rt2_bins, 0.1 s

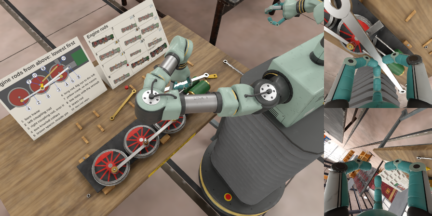R 468 -312 211, 74 36 -57, -53 83 -16, 34, tips 0 -25 133, 22 13 133, -21 12 133. L 348 330 163, 0 1 -100, 99 -16 0, 10, tips 0 19 132, 4 -7 132, -9 -8 129. Base. Camera -203 748 1071, 46 -28 -84, -53 -85 0

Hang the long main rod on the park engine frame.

0 128 128 128 128 128 128 194 128 128 128 128 128 128 128 128 128 118 143 126 127 128 143 255 128 128 128 128 128 128 128 128 128 128 128 128
